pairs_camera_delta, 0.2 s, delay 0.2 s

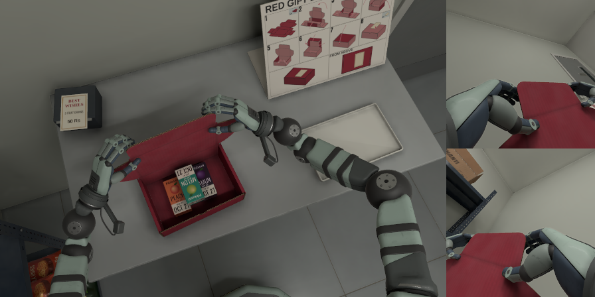R -31 -65 858, -98 16 14, -21 -62 -76, 50, tips 13 9 105, 17 71 105, 4 71 105, -11 71 102. L -205 8 830, 68 -57 46, 9 68 73, 51, tips 13 -7 104, 17 -71 105, 4 -70 105, -10 -72 102. Base. Camera 1038, 2 -35 -93

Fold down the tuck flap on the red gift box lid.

R: position x=-1 y=+9 z=-4 rotation rx=+17.6 ry=-3.1 rz=-2.5 grip=-1 thumb thumb_x=+0 thumb_y=+0 thumb_z=+0 index index_x=+0 index_y=-1 index_z=+0 middle middle_x=+0 middle_y=+0 middle_z=+0 ring ring_x=+0 ring_y=+0 ring_z=+0 | L: position x=+8 y=+5 z=-2 rotation rx=+12.0 ry=-9.9 rz=+8.0 grip=-1 thumb thumb_x=+0 thumb_y=+0 thumb_z=+0 index index_x=+0 index_y=+0 index_z=+0 middle middle_x=+0 middle_y=+1 middle_z=+0 ring ring_x=+0 ring_y=+0 ring_z=+0 | base forward=+0 left=+0 turn_left=+0.0
